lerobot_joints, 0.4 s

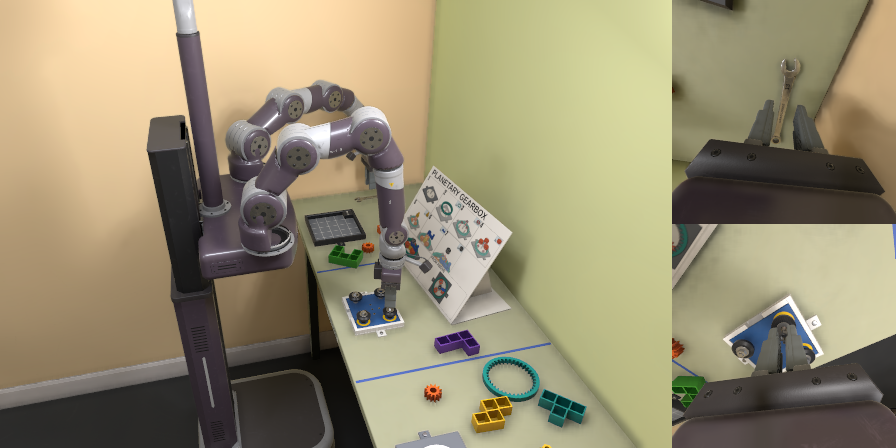R joints 9 33 32 108 -1 7 -167, 368 -237 74, -1 0 -100, -37 -93 0, 12. L joints 29 63 18 53 0 45 -26, 513 445 64, -1 0 -100, -6 100 0, 30. Torso joints 771. Base. Camera -23 -1350 1040, 18 83 -52, 97 -23 -2
{"right_j1.pos": 9.0, "right_j2.pos": 33.5, "right_j3.pos": 31.5, "right_j4.pos": 108.3, "right_j5.pos": -0.8, "right_j6.pos": 7.1, "right_j7.pos": -166.7, "right_grip.pos": 13, "left_j1.pos": 29.4, "left_j2.pos": 63.2, "left_j3.pos": 18.3, "left_j4.pos": 53.4, "left_j5.pos": -0.3, "left_j6.pos": 45.5, "left_j7.pos": -25.6, "left_grip.pos": 32, "t1.pos": 771.4, "forward.pos": 0.0, "left.pos": 0.0, "turn_left.pos": 0.0}

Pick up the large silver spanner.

{"right_j1.pos": 9.3, "right_j2.pos": 33.5, "right_j3.pos": 31.5, "right_j4.pos": 108.3, "right_j5.pos": -0.9, "right_j6.pos": 7.1, "right_j7.pos": -167.0, "right_grip.pos": 0, "left_j1.pos": 29.4, "left_j2.pos": 63.2, "left_j3.pos": 18.3, "left_j4.pos": 53.4, "left_j5.pos": -0.3, "left_j6.pos": 45.5, "left_j7.pos": -25.6, "left_grip.pos": 32, "t1.pos": 771.5, "forward.pos": 0.0, "left.pos": -0.1, "turn_left.pos": 0.0}
